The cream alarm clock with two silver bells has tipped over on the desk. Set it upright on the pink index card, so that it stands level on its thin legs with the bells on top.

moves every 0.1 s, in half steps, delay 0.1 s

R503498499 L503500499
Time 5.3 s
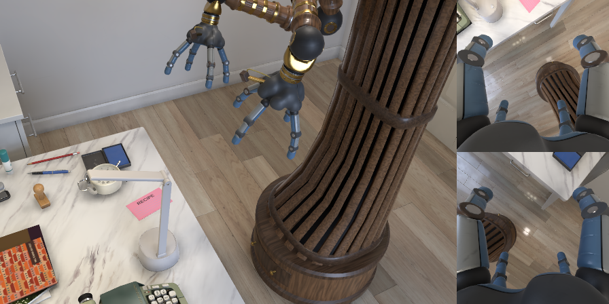C543 R483740603482590461463530588196t500390679i609500679m500609679r391500679e596703644 L533715507473596500433481572195t500610679i610500679m500390679r390500679e568633608

R498500495500502500500t500506500i494500500m500494500r506500500 L503498493500498500500
R493500486500504500500t500512500i489500500m500489500r511500500 L506498485500496500500
R485504470500508500500t500511500i489500500m500489500r511500500 L511498470500492500500
R474508454500512500500t500509500i490500500m500490500r510500500 L516500452502486501500
R459510437499516502500t500505500i496500500m500496500r504500500 L520500437502482501500
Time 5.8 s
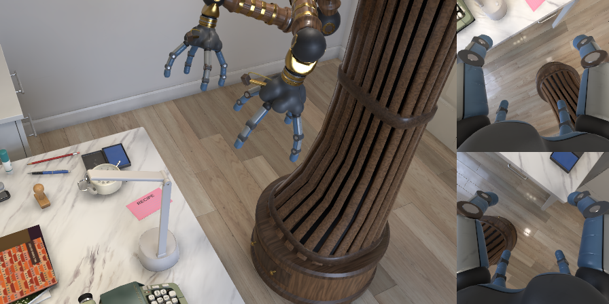C543 R480741599480590462467530589177t500402679i598500679m500598679r402500679e594703643 L535715502474596499430481569195t500610679i610500679m500390679r390500679e566633605

R447512419497520501500t500501500i501500500m500500499r500500499 L525500426500478500500
R442514411497524501500t500504502i485500502m500485502r515500502 L535500417499474502500
R439516407497526501500t500498500i498500500m500498500r502500500 L542500411499472502500
R440516405497526503500t500502500i496500500m500495501r505500501 L549498410498472499500
R440516405497526503500t500516500i481500500m500480500r520500500 L555498410498472499500
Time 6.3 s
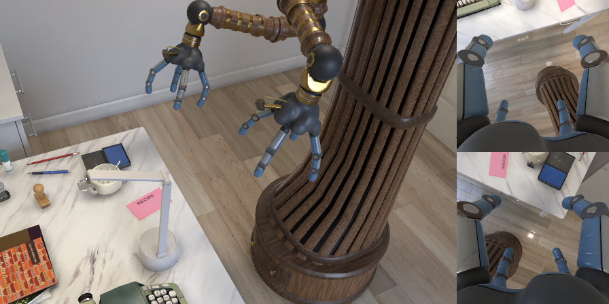C543 R464746576473590465487532594164t500406680i589500680m500589680r411500680e580705636 L543715480474596493416480551195t500610679i610500679m500390679r390500679e553637589

R438516405497526503500t500501499i504500499m500504499r496500499 L560500413500470500500e461524417
R439514403494526504500 L563500416500470500500
R440514405494526504500 L565500423498472499500
R440514410494524504500 L563498433498474499500
R448512422494520504500 L558498444500478500500
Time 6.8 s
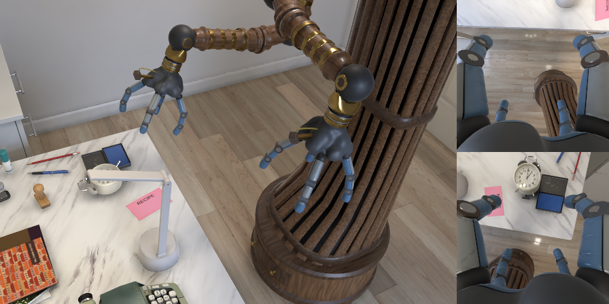C543 R446751550464588470510536593166t500407679i593500679m500592679r408500679e563703624 L559715457477596487405481526195t500610679i610500679m500390679r390500679e542642566

R458510435496518505500 L552500454500482500500
R470506453497514503500 L542500468498486499500
R483502469497508503500 L527498481498490499500
R492500488 L516498492
R499498497
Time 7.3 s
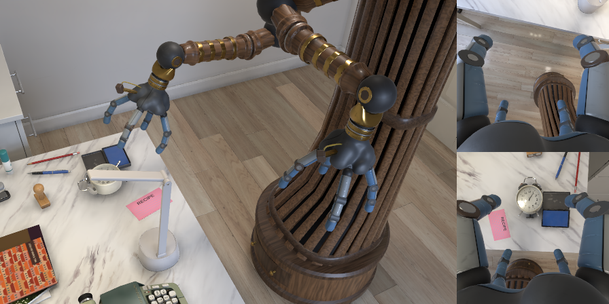C543 R436754536459587472521539590167t500407679i594500679m500593679r407500679e551700615 L570715447479596484403481513195t500610679i610500679m500390679r390500679e538645552

R502498501
hold
hold
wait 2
R504498502
hold
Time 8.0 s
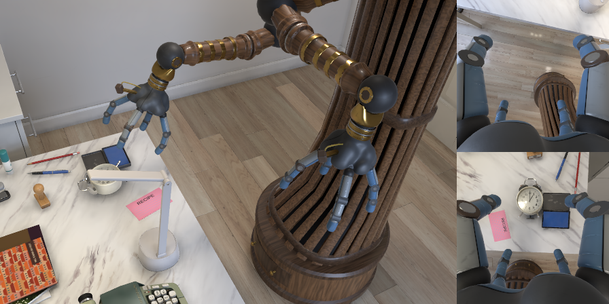C543 R436754536459586472521539590167t500407679i594500679m500593679r407500679e551700614 L570715447479596483403481513195t500610679i610500679m500390679r390500679e538645551

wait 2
L503500499
R503496499 L503502499
Re494504493 L504506502e502508501
L504508502e502514501
Re493512495 L502510501e500514500
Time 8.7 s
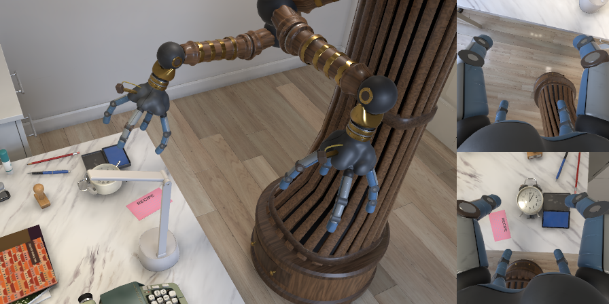C543 R436753536459587472521539590167t500407679i594500679m500593679r407500679e552700614 L570716447479596483403481513195t500610679i610500679m500390679r390500679e539646551

Re493512497 L502514501e498514499
Re493516495 L502518501e498516499
R501498503e492518494 L502520501e498520499
Re492522494 L502522501e500524500
Re492524494 L502524501e500526500
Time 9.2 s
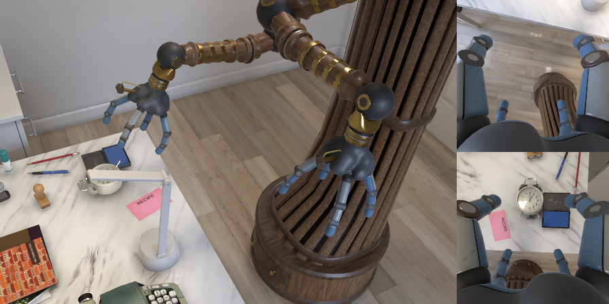C543 R436753536459586472521539590167t500407679i594500679m500593679r407500679e551705614 L570721447479596483403481513195t500610679i610500679m500390679r390500679e539650551

Re490526494 L502528501e500528500
Re490528494 L502530501e498530499
Re488530493 L503532499e498534499
Re489530491 L503534499e501536498
Re489532491 L504536502e500536500
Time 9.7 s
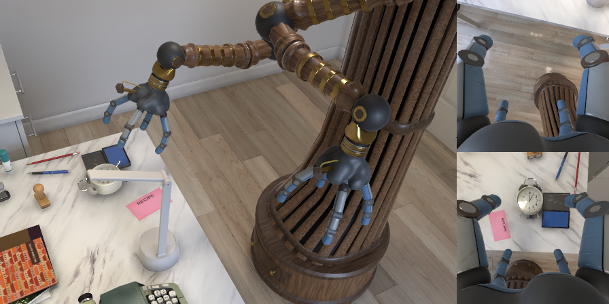C543 R436753536458586472520539590167t500407679i594500679m500593679r407500679e550713613 L570729446479596483403481513195t500610679i610500679m500390679r390500679e539659551

R503496499e487534490 L504538502e500538500
Re484534491 L502540501e500540500
Re485534489 L502540501e500540500
R500498500e485534489 L502542501e500540500
Re485534489 L502544501e500540500
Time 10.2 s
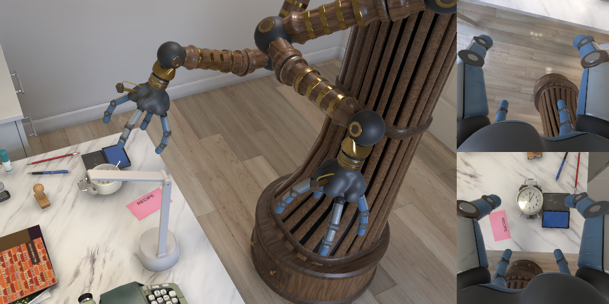C543 R436753536458586472521539590167t500407679i594500679m500593679r407500679e548723612 L570740447479596483403481513195t500610679i610500679m500390679r390500679e539670551

Re483534489 L502544501e500542500
Re483534489 L502544501e500542500
Re483532489 L503544499e500542500
Re483530489 L503540499e500540500
Re483530489 L502538501e500540500
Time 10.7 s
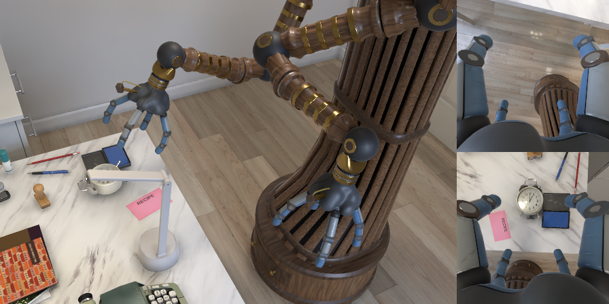C543 R436753536458586472520539590167t500407679i594500679m500593679r407500679e545733610 L570753447479596483403481513195t500610679i610500679m500390679r390500679e539681551

Re481530488 L502538501e500540500
Re481530488 L502538501e500538500
Re481530488 L502536501e498538499
Re482530486 L502538501e498540499
Re480530485 L502540501e500540500
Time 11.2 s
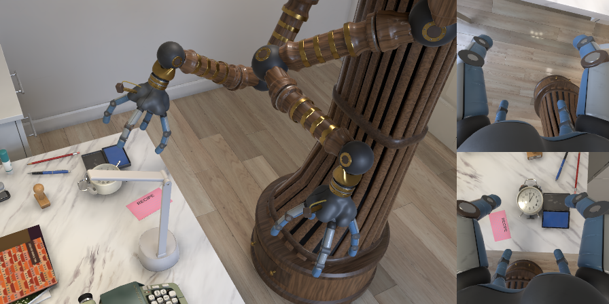C543 R436753536458586472521539590167t500407679i594500679m500593679r407500679e541742607 L570763447479596483403481513195t500610679i610500679m500390679r390500679e539692551

Re479528487 L502540501e500540500
Re479528487 L502538501e500540500
Re480528485 L502536501e498540499
Re480528485 L502536501e498538499
R502500501e479526487 L502534501e498538499
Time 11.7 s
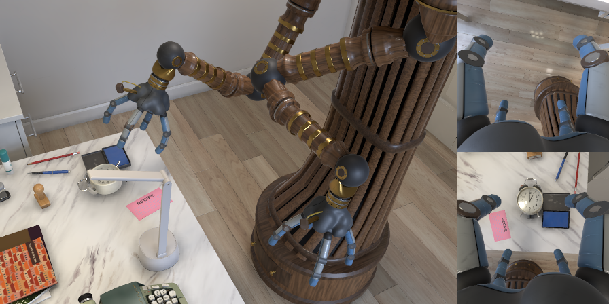C543 R436753536458586472521539590167t500407679i594500679m500593679r407500679e537750604 L570774447479596483403481513195t500610679i610500679m500390679r390500679e539704552

Re479526487 L503532499e498538499
Re480524485 L503530499e499536497
Re481520488 L502528501e498530499
Re483516489 L502526501e500526500
Re487514490 L502524501e500524500
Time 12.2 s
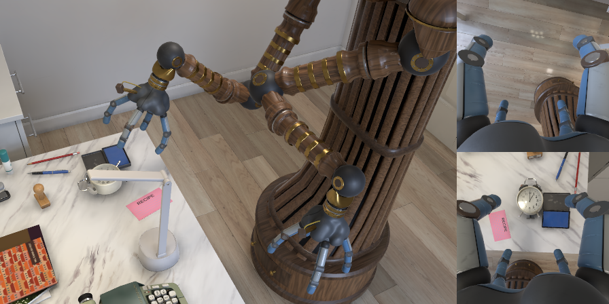C543 R436753536459586472521539590167t500407679i594500679m500593679r407500679e533758601 L570783446479596483403481513195t500610679i610500679m500390679r390500679e539713551

Re488512493 L502520501e500520500
Re488510493 L502516501e500516500
L502514501e500514500
L502512501e500512500
R502500501 L502510501e500510500
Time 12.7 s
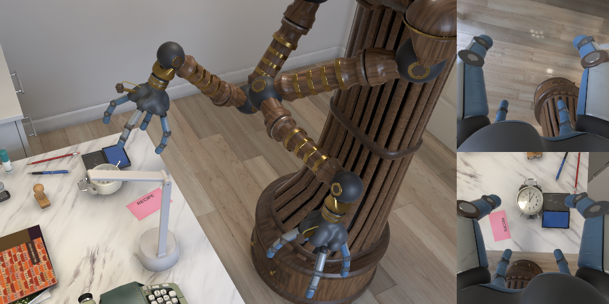C543 R436753536458586472521539590167t500407679i594500679m500593679r407500679e530761599 L570789446479596483403481513195t500610679i610500679m500390679r390500679e539719551

L502506501e500506500
hold
hold
R495504496501500498500
R484508487
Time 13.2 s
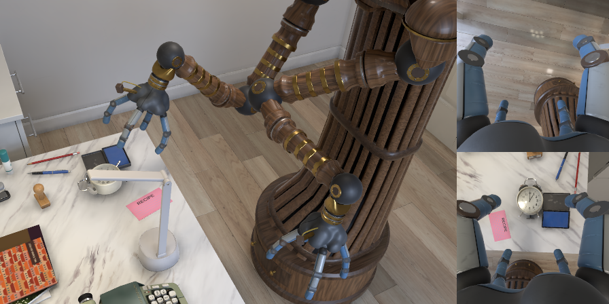C543 R436753536459587472521539590167t500407679i594500679m500593679r407500679e529762599 L570790447479596483403481513195t500610679i610500679m500390679r390500679e539720551

R469514476502500494500
R456520466506502492500
R445524460511500485500
R441526456515500480500
R443524459516500476500
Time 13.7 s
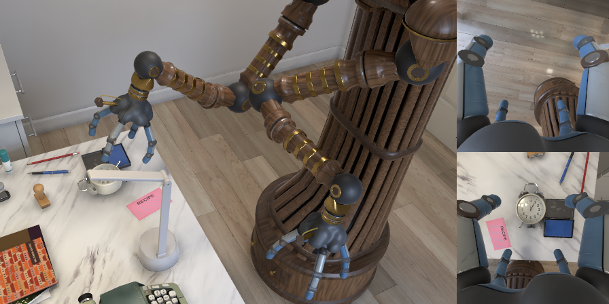C543 R424759527468592478525531592167t500407679i594500679m500593679r407500679e521754592 L570790446479596483403481513195t500610679i610500679m500390679r390500679e539720551

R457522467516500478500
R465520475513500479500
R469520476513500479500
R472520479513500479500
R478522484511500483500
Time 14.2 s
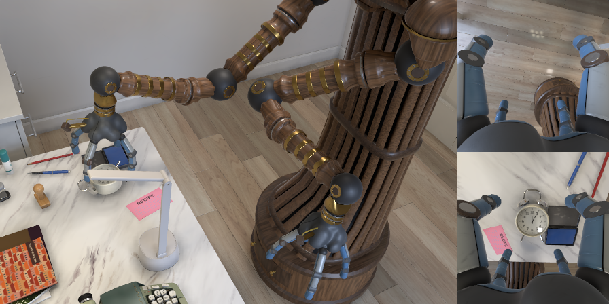C543 R413767519490599492529510595167t500407679i594500679m500593679r407500679e504733581 L570790447479596483403481513195t500610679i610500679m500390679r390500679e539720551

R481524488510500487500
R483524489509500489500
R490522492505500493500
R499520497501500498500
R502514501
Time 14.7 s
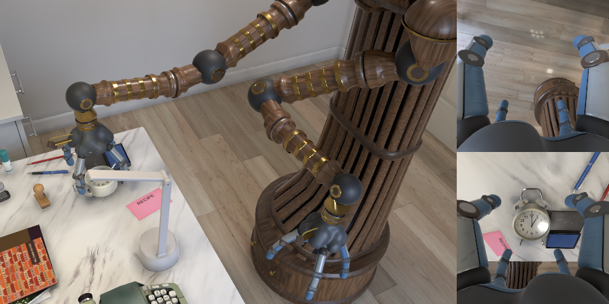C543 R409774516502600501530498595167t500407679i594500679m500593679r407500679e494711574 L570790446479596483403481513195t500610679i610500679m500390679r390500679e539720551

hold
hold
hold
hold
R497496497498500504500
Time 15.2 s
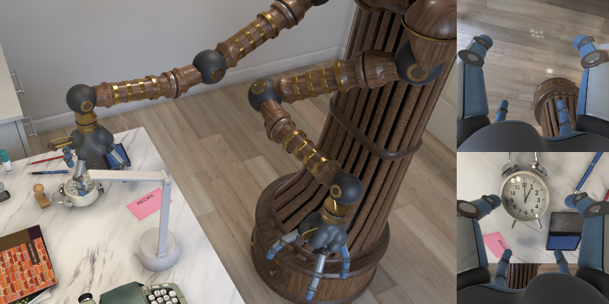C543 R409775516502600500530499595167t500407679i594500679m500593679r407500679e494712574 L570790446479596483403481513195t500610679i610500679m500390679r390500679e539720551

R489492491496500509500
R476490479494500515500
R465492470490498518500
R458496465490498520500
R460502466489500521500
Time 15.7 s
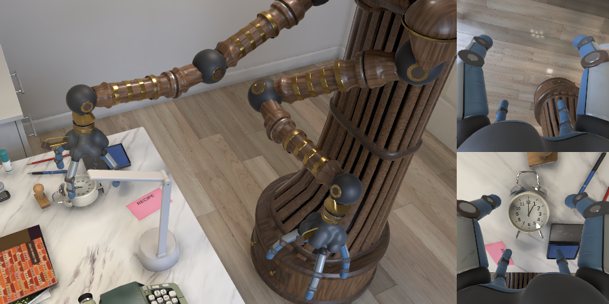C543 R401774510491599495529507596167t500407679i594500679m500593679r407500679e494711573 L570790446479596483403481513195t500610679i610500679m500390679r390500679e539720551

R473504476490500518500
R488508488493498512500
R495504496496498509500
hold
hold
